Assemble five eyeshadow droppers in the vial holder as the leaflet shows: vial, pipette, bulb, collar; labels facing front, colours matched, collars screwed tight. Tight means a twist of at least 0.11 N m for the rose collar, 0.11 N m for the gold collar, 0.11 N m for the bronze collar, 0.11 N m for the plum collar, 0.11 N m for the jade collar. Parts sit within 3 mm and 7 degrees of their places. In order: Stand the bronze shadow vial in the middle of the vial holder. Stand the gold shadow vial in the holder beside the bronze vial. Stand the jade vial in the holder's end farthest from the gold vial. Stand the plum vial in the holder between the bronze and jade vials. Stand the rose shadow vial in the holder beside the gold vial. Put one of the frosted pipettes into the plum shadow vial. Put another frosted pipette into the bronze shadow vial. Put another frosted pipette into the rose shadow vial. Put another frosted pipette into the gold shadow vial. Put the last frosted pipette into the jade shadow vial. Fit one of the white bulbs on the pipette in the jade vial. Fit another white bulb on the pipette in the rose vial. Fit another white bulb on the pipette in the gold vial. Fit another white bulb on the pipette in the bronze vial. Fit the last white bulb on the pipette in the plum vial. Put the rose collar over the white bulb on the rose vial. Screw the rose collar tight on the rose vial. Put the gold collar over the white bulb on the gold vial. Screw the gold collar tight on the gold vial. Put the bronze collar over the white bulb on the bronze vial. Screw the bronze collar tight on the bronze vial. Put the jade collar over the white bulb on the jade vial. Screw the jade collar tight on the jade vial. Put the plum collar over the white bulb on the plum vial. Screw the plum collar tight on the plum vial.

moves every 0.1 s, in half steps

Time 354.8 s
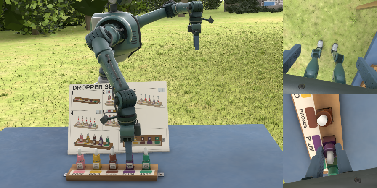C515 R485641552500600500499500600023e459539605 L572571748500600500493500400110e544520818

R500500500500548500500
R500502500502594499500
R498502501502616499500
R498502501502618499500
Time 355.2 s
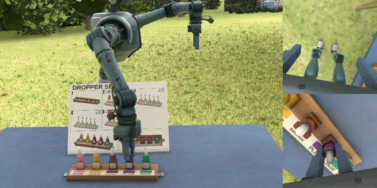C515 R485641552500600500559500581023e459539605 L572571748500600500493500400110e544520818

R498502501501618502500
R498502501503616500500
R500502500502618499500
R498500501500618500500
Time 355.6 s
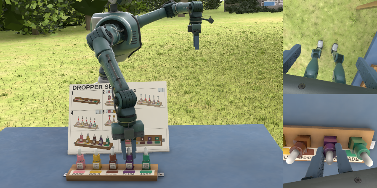C515 R485641552500600500600500509023e459539605 L572571748500600500493500400110e544520818

R498500501500618500500
R500500500502618499500
R500502500502618499500
R500502500502618499500
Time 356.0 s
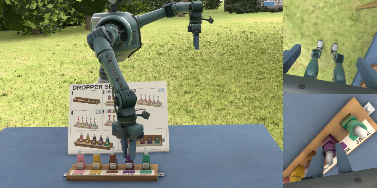C515 R485641552500600500573500431023e460539605 L572571748500600500493500400110e544520818

R498502501500616500500
R498502501500614500500
R500502500502600499500
R500500500502584499500
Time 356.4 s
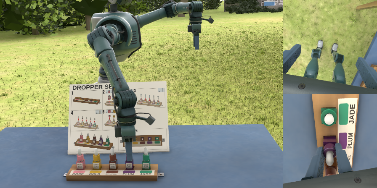C515 R485641552500600500505500400023e460539605 L572571748500600500493500400110e544520818

R500500500500564500500
R498502501500546500500
R498502501500528500500
hold
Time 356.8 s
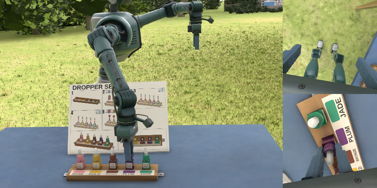C515 R485641552500600500477500403023e460539605 L572571748500600500493500400110e544520818

hold
hold
R498502501500502500513
hold
R500500500500500500500
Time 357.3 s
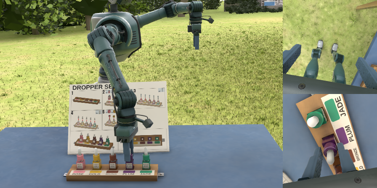C515 R484642552500600500476500403035e460539605 L572571748500600500493500400110e544520818

hold
R502486499500500500506
R502466499
R500442500
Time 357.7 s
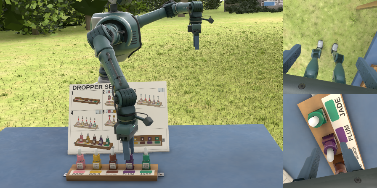C515 R484638552500600500476500403042e460536605 L572571747500600500493500400110e544520818

R500424503
R500420513500500500528
R503430529
R504446549
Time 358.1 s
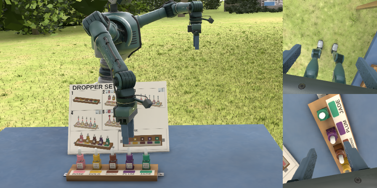C515 R485625554500600500476500403055e456523608 L572571748500600500493500400110e544520818

R508456569e477432525
R511466585502498499500e479434528
R513476593
R510484583
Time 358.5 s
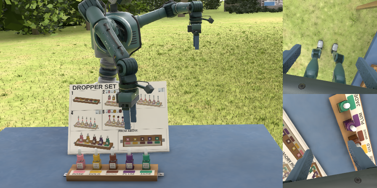C515 R487616571500600500477500403070e452509614 L572571748500600500493500400110e544520818

R508490559
R504496533
hold
R500500503
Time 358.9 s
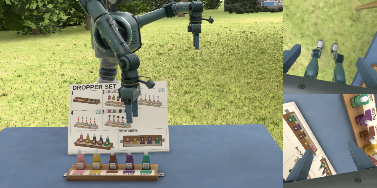C515 R488614580500600500477500403070e453504616 L572571748500600500493500400110e544520818

hold
hold
hold
hold
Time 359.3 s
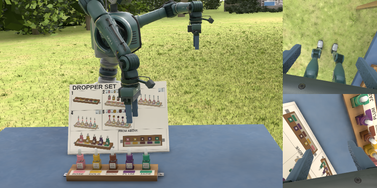C515 R488614580500600500477500403070e452504616 L572571748500600500493500400110e544520818

hold
hold
hold
hold
